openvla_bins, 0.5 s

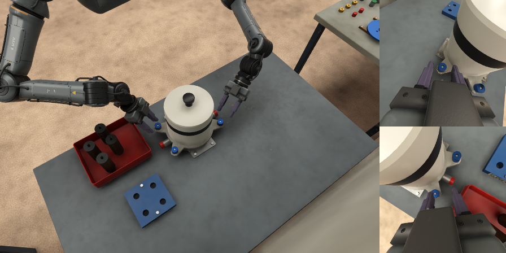R -154 -7 1005, 48 54 70, -28 84 -46, 45. L 150 -63 1034, -45 86 24, -82 -50 28, 45. Base. Camera 994, -1 -48 -88

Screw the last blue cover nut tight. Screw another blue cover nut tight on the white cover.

102 176 60 122 162 163 122 169 72 109 138 124 105 123 128 128 128
